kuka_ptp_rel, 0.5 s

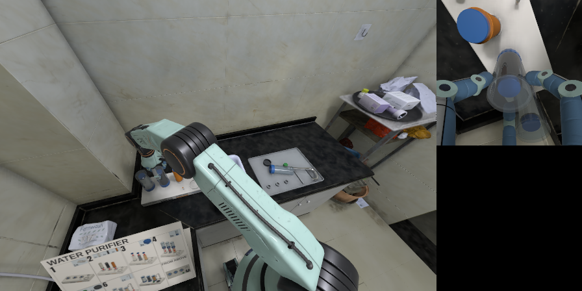R joints -35 56 60 -4 59 -87, 529 378 175, 0 0 -100, -55 83 0, 50, tips 0 -33 146, 29 16 146, -28 16 146. Torso joints 306. Base. Head -16 48. Camera 46 189 827, 65 -18 -74, -27 -96 0

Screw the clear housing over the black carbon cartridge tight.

PTP_REL {A1 -0.07, A2 -0.15, A3 0.40, A4 -0.11, A5 -0.32, A6 59.61}
GRIP(34.9)
